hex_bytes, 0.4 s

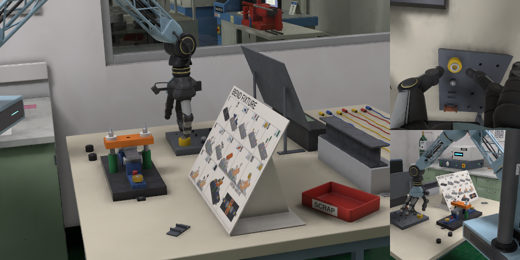R -61 560 2001, 0 100 0, -24 0 97, 50, tips 0 -37 176, 30 124 157, 0 36 178, -30 124 157. Base. Camera 642, -1 27 96, 100 4 0

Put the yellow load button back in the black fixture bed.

8008069578197F27E4B8D8008438008008008008007B9800800800800800800800
